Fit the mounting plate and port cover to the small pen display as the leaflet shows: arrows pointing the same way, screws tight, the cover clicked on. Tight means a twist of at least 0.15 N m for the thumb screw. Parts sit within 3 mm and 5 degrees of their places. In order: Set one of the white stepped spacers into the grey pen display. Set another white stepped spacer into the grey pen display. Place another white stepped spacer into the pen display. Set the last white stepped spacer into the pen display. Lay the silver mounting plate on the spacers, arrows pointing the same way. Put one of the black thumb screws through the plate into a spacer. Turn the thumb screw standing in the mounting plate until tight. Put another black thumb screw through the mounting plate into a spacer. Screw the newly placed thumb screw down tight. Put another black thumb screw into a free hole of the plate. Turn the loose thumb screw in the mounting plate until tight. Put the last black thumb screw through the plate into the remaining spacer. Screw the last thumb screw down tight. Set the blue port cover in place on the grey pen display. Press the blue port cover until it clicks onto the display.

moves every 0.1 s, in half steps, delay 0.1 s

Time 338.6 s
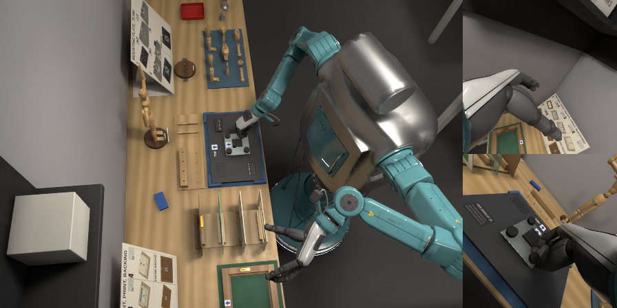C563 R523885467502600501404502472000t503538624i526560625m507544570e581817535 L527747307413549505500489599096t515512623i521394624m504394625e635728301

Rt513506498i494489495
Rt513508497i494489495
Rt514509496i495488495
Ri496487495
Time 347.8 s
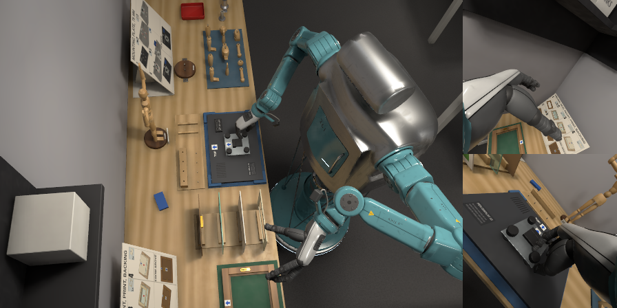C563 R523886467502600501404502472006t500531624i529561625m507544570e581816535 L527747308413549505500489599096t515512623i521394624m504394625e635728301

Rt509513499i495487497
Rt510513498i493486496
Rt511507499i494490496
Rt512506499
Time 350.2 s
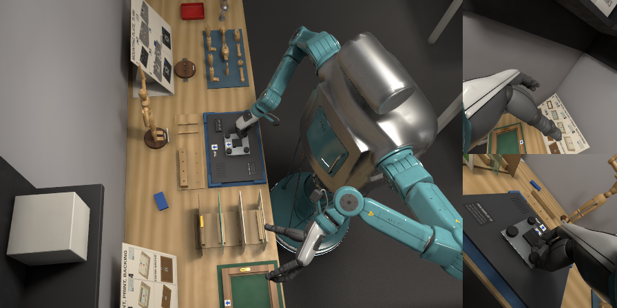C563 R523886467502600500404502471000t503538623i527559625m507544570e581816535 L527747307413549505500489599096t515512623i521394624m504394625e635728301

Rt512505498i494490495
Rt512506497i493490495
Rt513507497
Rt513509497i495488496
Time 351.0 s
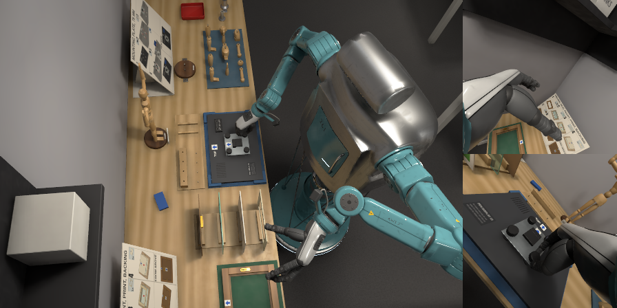C563 R523886467502600501404502471008t513531624i515564625m507544570e581816535 L528747307413549505500489599096t515512623i521394624m504394625e635728301

Rt503494500i499504500
Rt497497500i503502500
Rt489500500i510499500
Rt485505500i515495500
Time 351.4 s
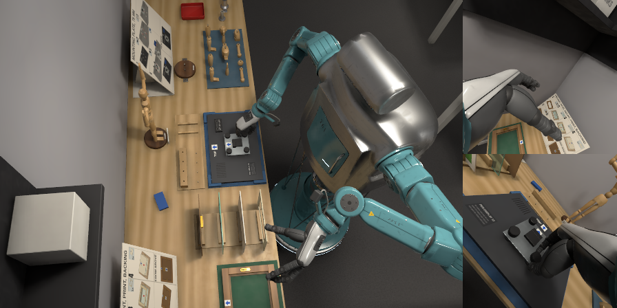C563 R524886466503600500404503471015t512525624i519568626m507544570e581816535 L528747307413549505500489599096t515512623i521394624m504394625e635728301

Rt486507500i513493500
Rt495509500i506492499
Rt504512499i498490498
Rt510514498i494487496
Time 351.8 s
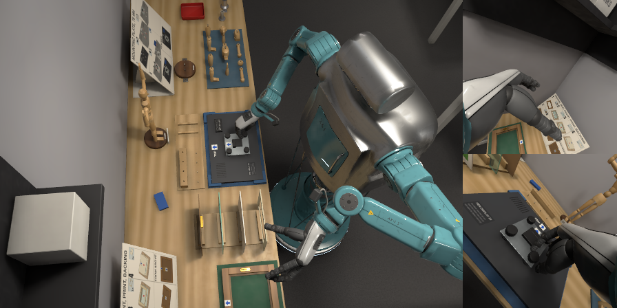C563 R523886467502600501404502472002t501535624i529560625m507544570e581816535 L527747308413549505500489599096t515512623i521394624m504394625e635728301

Rt512508499
Ri495489496
R505502497t512506499i495489496
Rt512507498i494489495
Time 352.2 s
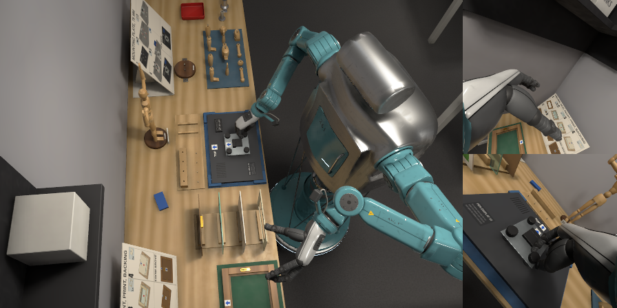C563 R523886467502600501404502471000t503536624i527560625m507544570e581816535 L527747307413549505500489599096t515512623i521394624m504394625e635728301

Rt513508497i493489495
Rt513509497i493489495
Rt514510496i494488495
Rt513511496i496487495
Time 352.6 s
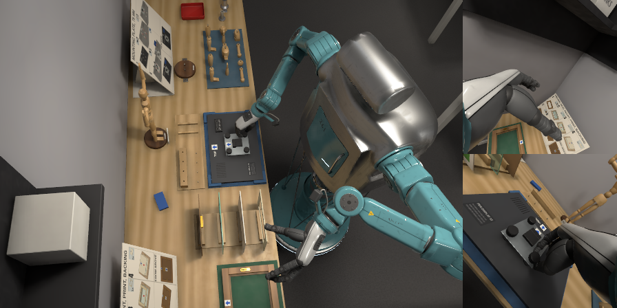C563 R523886467502600501404502471006t508532624i519563625m507544570e581816535 L527747307413549505500489599096t515512623i521394624m504394625e635728301

Rt512513496i498486496
Rt507498500i498501500
Rt505496500i499503500
Rt505494500i500505500
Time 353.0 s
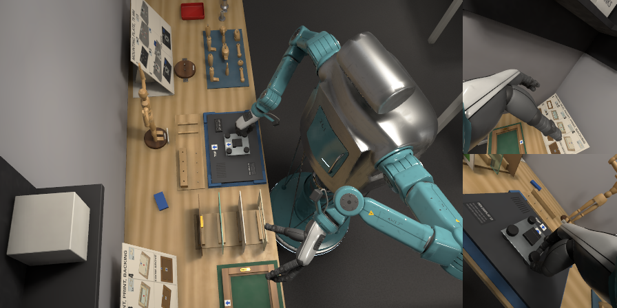C563 R523886467502600500404502471011t515529624i515566625m507544570e581816535 L528747307413549505500489599096t515512623i521394624m504394625e635728301

Rt500496500i502503500
Rt492499500i507501500
Rt486504500i513496500
Rt485507500i514493500
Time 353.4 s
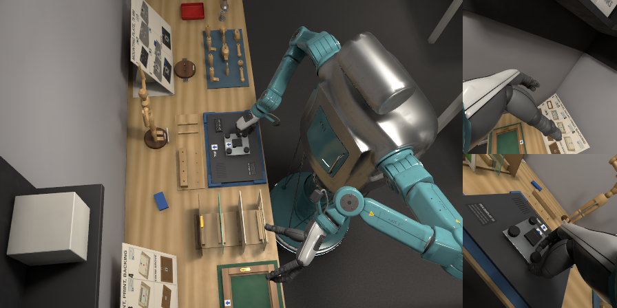C563 R524886466503600500404503471014t509526624i522567625m507544570e581816535 L528747307413549505500489599096t515512623i521394624m504394625e635728301

Rt491508500i509492499
Rt500510500i501491499
Rt508513499i495488497
Rt511514498i493486496
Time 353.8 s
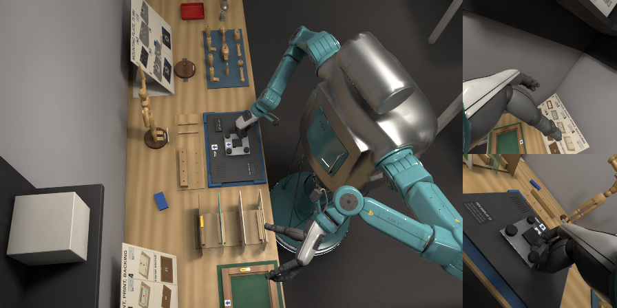C563 R523886467502600501404502472000t503537624i529559625m507544570e581816535 L527747307413549505500489599096t515512623i521394624m504394625e635728301

Rt511507499i495489496
Ri495490496
Rt512506498i494489495
Rt513507498
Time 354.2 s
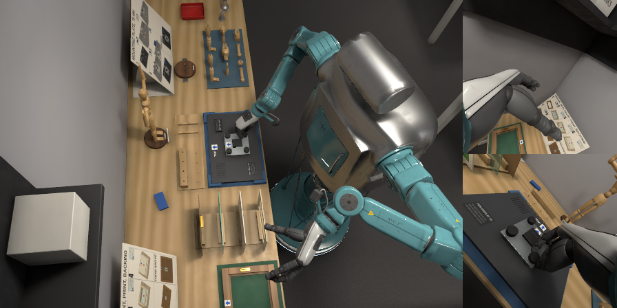C563 R523886467502600501404502471001t503536624i526560625m507544570e581816535 L527747307413549505500489599096t515512623i521394624m504394625e635728301

Rt514508497i494489495
Ri494488495
Rt514511496
Rt513512496i497487496
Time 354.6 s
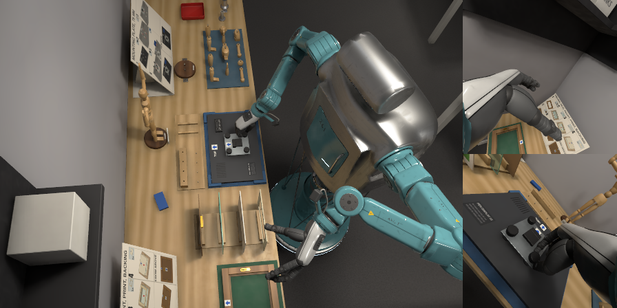C563 R523886467502600501404502471006t509532624i518563625m507544570e581816535 L527747307413549505500489599096t515512623i521394624m504394625e635728301

hold
Rt507497500i498502500
Rt505494500i498505500
Rt503494500i499505500
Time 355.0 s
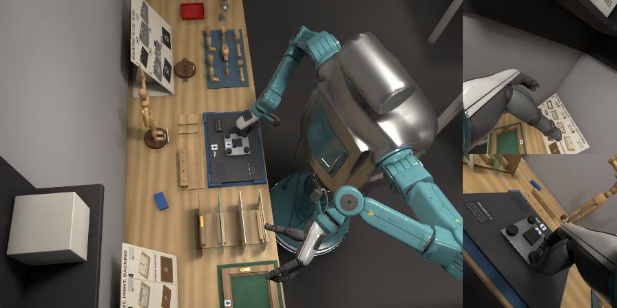C563 R523886467502600500404502471012t515528624i515566625m507544570e581816535 L528747307413549505500489599096t515512623i521394624m504394625e635728301

Rt496497500i505502500
Rt488501500i511498500
Rt485506500i515494500
Rt488508500i511492499
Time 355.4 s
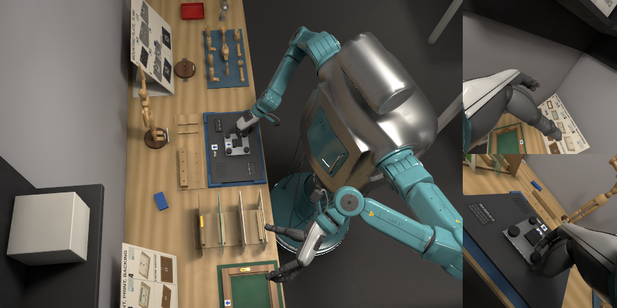C563 R523886467503600501404503471013t505527624i525566626m507544570e581816535 L528747307413549505500489599096t515512623i521394624m504394625e635728301

Rt496509500i504492499
Rt505512499i497489498
Rt511514498i494486496
Rt511508499i494489496
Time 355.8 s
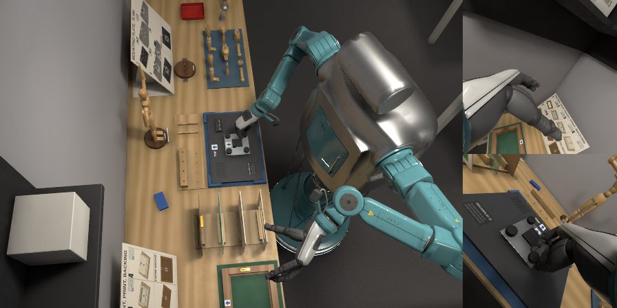C563 R523886467502600501404502472000t503538624i528559625m507544570e581816535 L527747307413549505500489599096t515512623i521394624m504394625e635728301

Rt510505499
Rt511505499i495490496
Rt511505498i495490495
Rt512506497i494489495
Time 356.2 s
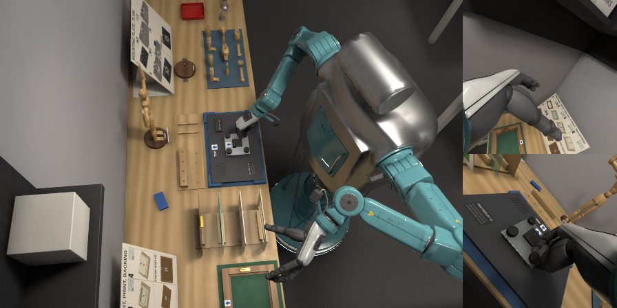C563 R523886467502600501404502471000t505537623i526560625m507544570e581816535 L527747307413549505500489599096t515512623i521394624m504394625e635728301

Rt513507497i494489495
Rt513509497i494488496
Rt513511497
hold
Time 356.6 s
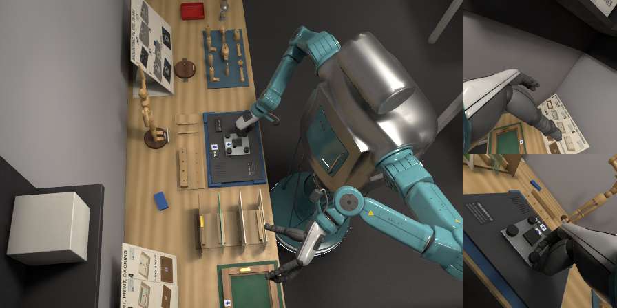C563 R523886467502600501404502471006t510532624i517563625m507544570e581816535 L527747307413549505500489599096t515512623i521394624m504394625e635728301

Rt507497500i498501500
Rt505494500i498503500
Rt505494500i499505500
Rt499496500i502503500
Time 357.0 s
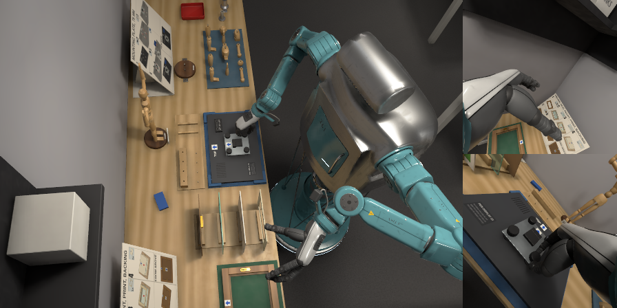C563 R524886466503600500404503471014t516527624i515567626m507544570e581816535 L528747307413549505500489599096t515512623i521394624m504394625e635728301

Rt491500500i509500500
Rt485504500i514496500
Rt485508500i514493500
Rt492508500i507492499
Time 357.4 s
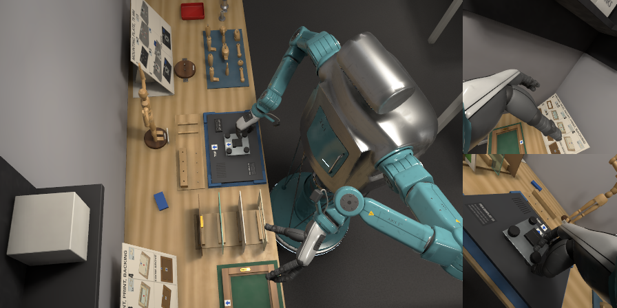C563 R523886467502600501404502471010t502529624i528564626m507544570e581816535 L528747307413549505500489599096t515512623i521394624m504394625e635728301

Rt502511499i500490498
Rt509513498i494487496
Rt510513498i493485495
Rt510506500i494489497
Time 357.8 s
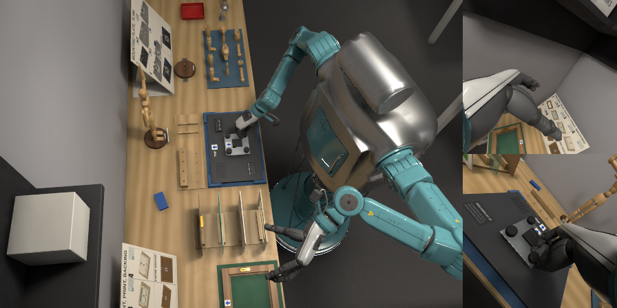C563 R523886467502600501404502472000t502538623i528559625m507544570e581816535 L527747307413549505500489599096t515512623i521394624m504394625e635728301

Rt512506499i495489496
Ri495489495
Rt513507498i494489495
Rt513507497i493489495
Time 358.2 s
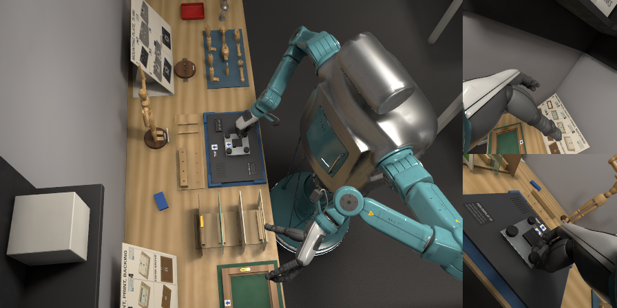C563 R523886467502600501404502471001t504537623i525561625m507544570e581816535 L527747307413549505500489599096t515512623i521394624m504394625e635728301

Rt514508496i494488495
Rt514510496i496487495
hold
Rt511513496i500486496
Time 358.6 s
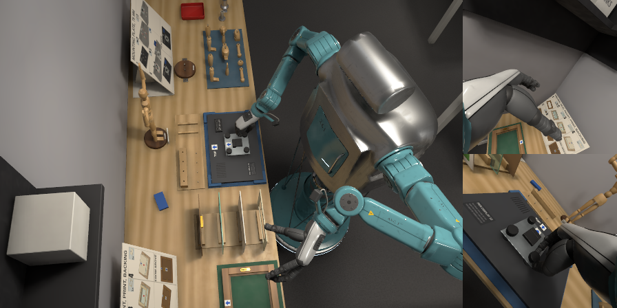C563 R523886467502600501404502471007t511531624i516563625m507544570e581816535 L527747307413549505500489599096t515512623i521394624m504394625e635728301

Rt506496500i498503500
Rt505494500i499505500
Rt502494500
Rt494497500i506502500
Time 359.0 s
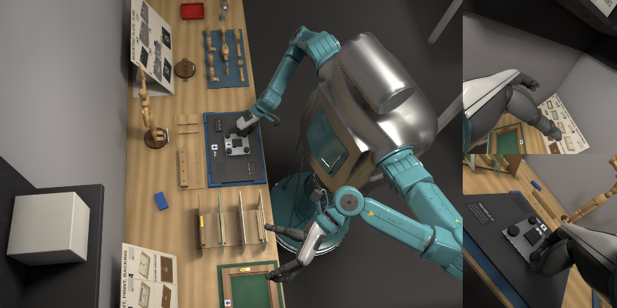C563 R524886466503600500404503471015t516526624i515567625m507544570e581816535 L528747307413549505500489599096t515512623i521394624m504394625e635728301

Rt487502500i512498500
Rt485507500i515494500
Rt489508500i510492499
Rt498510500i502491499
